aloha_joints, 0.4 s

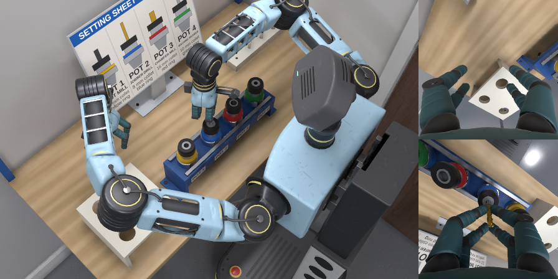R joints 107 16 -87 103 108 -94 -30, 372 15 228, 0 -1 -100, -45 89 0, 2, tips 18 -7 130, 19 10 130, -19 6 130, -19 -4 130. L joints 116 41 -113 83 -70 87 -108, 537 230 202, 0 0 -100, -83 -56 0, 70, tips 19 43 131, 19 -43 131, -19 -43 131, -19 43 131. Torso joints 632. Base. Camera -91 585 1301, 32 -41 -86, -78 -62 0
[2.021, 0.714, -1.964, 1.451, -1.230, 1.523, -1.879, 0.62, 0.019, 0.043, 0.131, 0.019, -0.043, 0.131, -0.019, -0.043, 0.131, -0.019, 0.043, 0.131, 1.874, 0.286, -1.524, 1.794, 1.884, -1.638, -0.516, 0.02, 0.018, -0.007, 0.130, 0.019, 0.010, 0.130, -0.019, 0.006, 0.130, -0.019, -0.004, 0.130, 0.632, 0.000, 0.000, 0.000]

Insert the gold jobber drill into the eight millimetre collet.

[2.021, 0.714, -1.964, 1.451, -1.230, 1.523, -1.879, 0.62, 0.019, 0.043, 0.131, 0.019, -0.043, 0.131, -0.019, -0.044, 0.131, -0.019, 0.043, 0.131, 1.859, 0.289, -1.536, 1.808, 1.867, -1.623, -0.511, 0.00, 0.018, 0.006, 0.124, 0.019, -0.012, 0.118, -0.019, -0.015, 0.117, -0.019, 0.018, 0.117, 0.632, 0.000, 0.000, 0.000]
